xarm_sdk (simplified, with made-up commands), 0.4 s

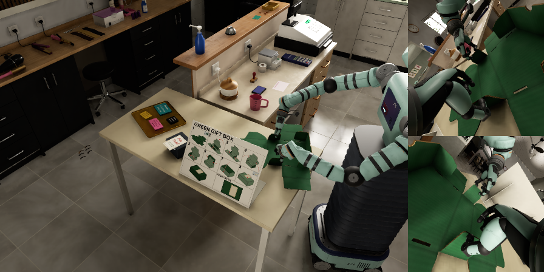R 562 -91 921, 12 11 -99, 27 95 14, 22, tips 17 16 89, 13 65 91, 6 37 62. L 559 81 921, 13 -10 -99, -30 94 -14, 23, tips 17 -16 89, 13 -66 91, 5 -36 62. Base. Camera 728 1325 2113, 14 -74 -65, -99 -16 -2
right.set_servo_cartesian([562.1, -90.5, 921.3, 172.1, 5.0, 163.4])
right.set_gripper_position(232)
right.move_thumb(17.3, 16.4, 88.6)
right.move_index(13.3, 65.3, 91.0)
right.move_middle(5.6, 36.7, 62.4)
left.set_servo_cartesian([558.7, 81.0, 921.5, -172.0, 5.1, -161.5])
left.set_gripper_position(243)
left.move_thumb(16.8, -15.5, 89.1)
left.move_index(13.4, -65.8, 91.3)
left.move_middle(5.0, -36.5, 61.9)
base.move(0.0, 0.0, 0.0)

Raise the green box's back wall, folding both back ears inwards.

right.set_servo_cartesian([559.9, -104.5, 948.6, 174.0, 3.7, 166.6])
right.set_gripper_position(272)
right.move_thumb(15.0, 12.5, 90.4)
right.move_index(13.3, 66.2, 91.1)
right.move_middle(5.6, 36.7, 62.6)
left.set_servo_cartesian([556.2, 95.2, 948.3, -174.2, 3.6, -164.7])
left.set_gripper_position(271)
left.move_thumb(15.2, -12.5, 90.4)
left.move_index(13.5, -65.9, 91.3)
left.move_middle(4.9, -36.5, 61.8)
base.move(0.1, 0.0, 0.0)
